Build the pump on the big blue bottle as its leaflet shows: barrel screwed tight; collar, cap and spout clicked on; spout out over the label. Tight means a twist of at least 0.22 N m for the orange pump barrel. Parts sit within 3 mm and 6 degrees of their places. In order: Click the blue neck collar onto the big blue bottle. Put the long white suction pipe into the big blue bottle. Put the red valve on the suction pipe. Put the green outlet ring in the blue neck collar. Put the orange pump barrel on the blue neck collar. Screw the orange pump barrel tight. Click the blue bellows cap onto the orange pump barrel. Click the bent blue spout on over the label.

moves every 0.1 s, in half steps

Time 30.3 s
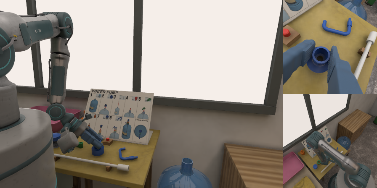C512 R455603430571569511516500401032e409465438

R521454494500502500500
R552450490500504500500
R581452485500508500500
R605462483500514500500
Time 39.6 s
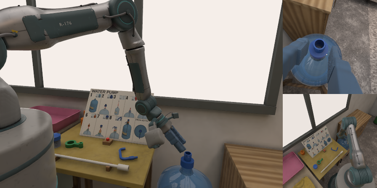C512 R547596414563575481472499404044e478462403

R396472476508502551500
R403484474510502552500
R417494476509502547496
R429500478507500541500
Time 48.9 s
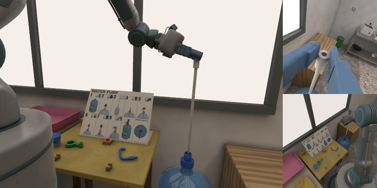C512 R560496416595530499500498400022e446409374

R496506499
R497506497
R497508497
R498508499
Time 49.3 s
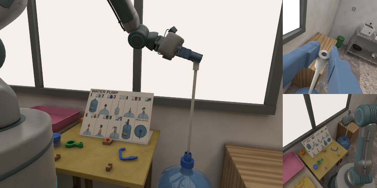C512 R560499416595530499500498400022e447410375

R498508499
R496508499
R496508499
R496508499
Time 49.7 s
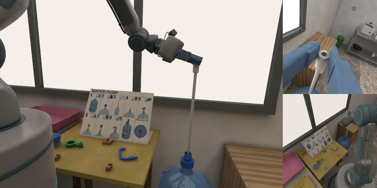C512 R560501416595530499500498400022e448411376

R496508499
R496508499
R496508499
R498508499
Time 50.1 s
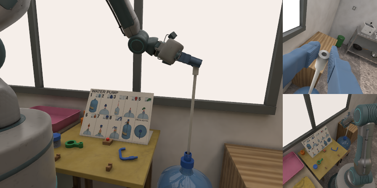C512 R560503416595530499500498400022e449412377

R498508499
R497506497
R497504497
hold
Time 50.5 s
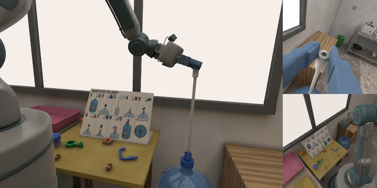C512 R560505416595530499500498400022e450413378

hold
hold
R496510499
R496528499
R496556499
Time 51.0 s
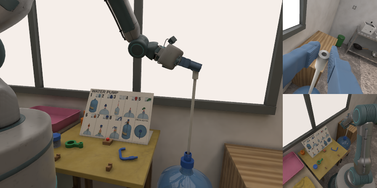C512 R560509416595530499500498400022e452414379

R498576499
R498590499498500499500
R496594499
R496594499
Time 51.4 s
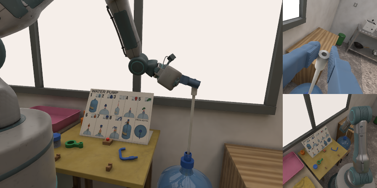C512 R560527416595530499500497400022e461425387

R496594499
R496596499
R497596497
R496596499
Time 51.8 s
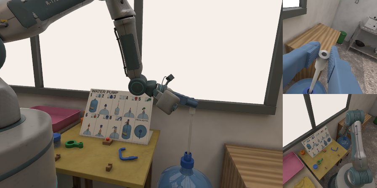C512 R560548416595530499500497400022e470439394

R496596499
R496596499
R496594499
R496594499
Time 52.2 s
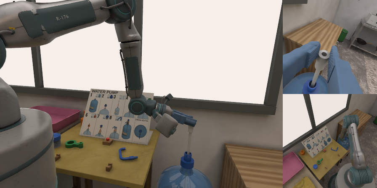C512 R560568416595530499499498400022e478457400

R496592499
R498582499
R498566499
R496544499
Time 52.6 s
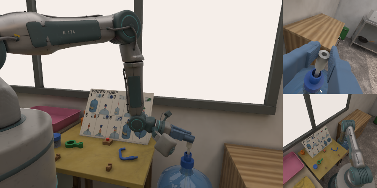C512 R560586416595530499500498400022e482474404

R496526499
R496510499
hold
hold
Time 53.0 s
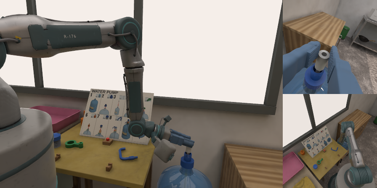C512 R559590416595530499500498400022e483477404

hold
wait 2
R500494500
hold
hold
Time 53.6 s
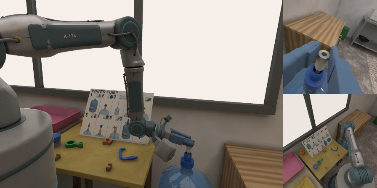C512 R560590416595531499500498400022e483477404

hold
R496498499
R496502499
R496504501
R497502501
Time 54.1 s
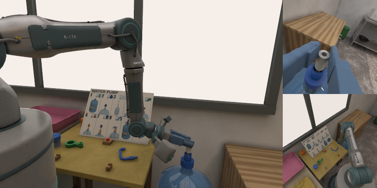C512 R559591416595531499500498400022e483478404

R497502501
R498506499
R496508499
R496508499
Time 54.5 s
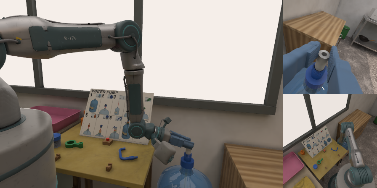C512 R559593417595530499500498400022e483479405

R496508499
R498508499
R498508499
R498508499
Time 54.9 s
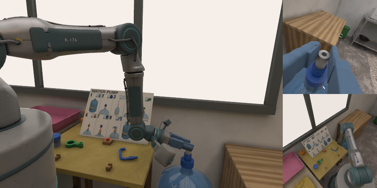C512 R559595417595530499500498400022e483482405

R496508499
R496508499
R496508499
R498506499
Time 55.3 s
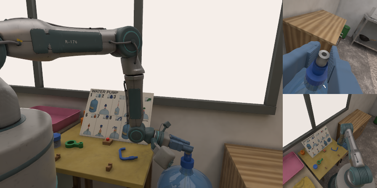C512 R559598417595530499500498400022e483484405

R498506499
R499508497
R497506497
hold
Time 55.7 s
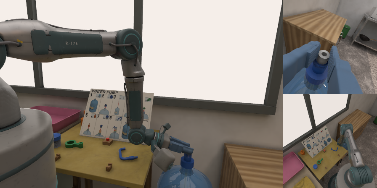C512 R559600416595530499500498400022e483486405

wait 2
R498498499500500500512
hold
R498496499
hold
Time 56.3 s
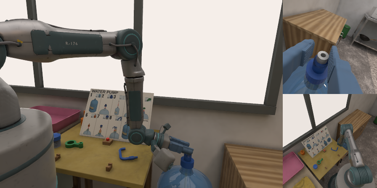C512 R559600416595531499500498400034e483486405

hold
hold
hold
R497498495
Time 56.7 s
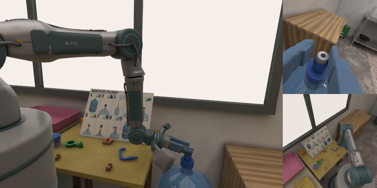C512 R559600416595531499500498400034e483486405

R498498493
R497496495
hold
hold
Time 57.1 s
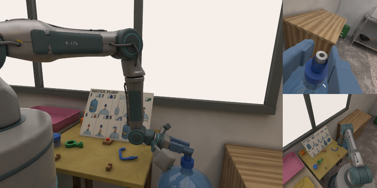C512 R559600416595531499500498400034e484486405

hold
R494494500
R488488498
R475478498
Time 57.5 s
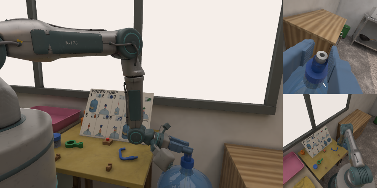C512 R558599416595531499500498400034e483485405

R462470500
R442462508500500500500
R423460514499496502500
R403466524497492508500
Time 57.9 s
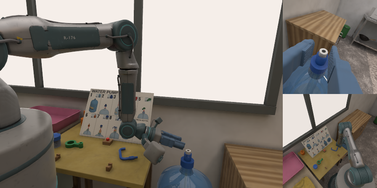C512 R547592417595532500501497400034e478477410

R392476533496486511500
R387486542497482516500
R386494544496478518496
R387498546495476520500
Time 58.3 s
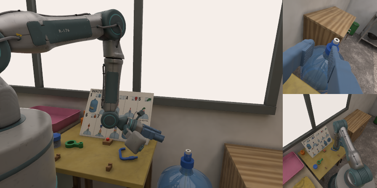C512 R524589425590541511514496401033e465467418

R387502546495476520500
R387504548495476520500
R386506550495476520500
R385506552495476520500
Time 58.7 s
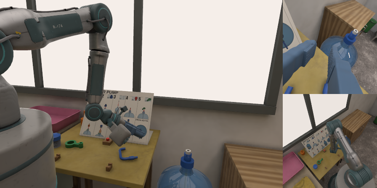C512 R501590435581554524531495405030e451460424

R386510550495476520500
R386510550495476520500
R386512550495476521500
R387514553495476520500
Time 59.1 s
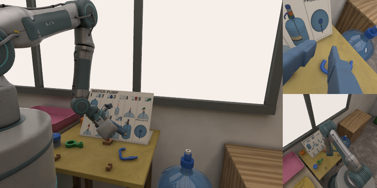C512 R478592445568565534547497412030e435455429

R392518552496478518500
R408522547498486512500
R431524542497492508500
R461524529
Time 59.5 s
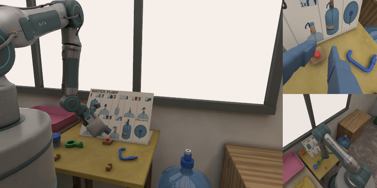C512 R459597455559571539556499417030e421456433

R486520516
R501512504501498503500
R502502501
hold
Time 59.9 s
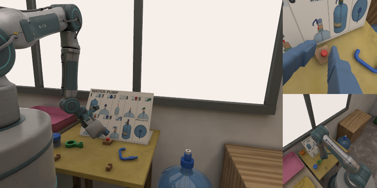C512 R457600457558572539557500418030e420458434

hold
hold
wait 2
R503500497
hold
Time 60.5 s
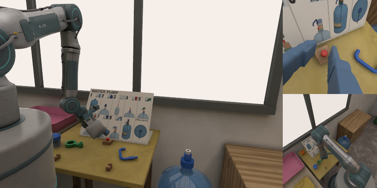C512 R457600457558572539557500418030e420458434

hold
hold
R504506499
R510518501
R515528505
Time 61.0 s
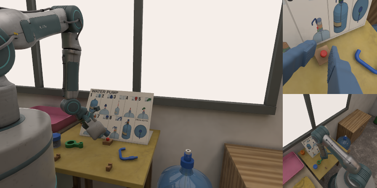C512 R458602458558572539557500418030e421461435

R516530508
R514524509
R509516505
R504508506
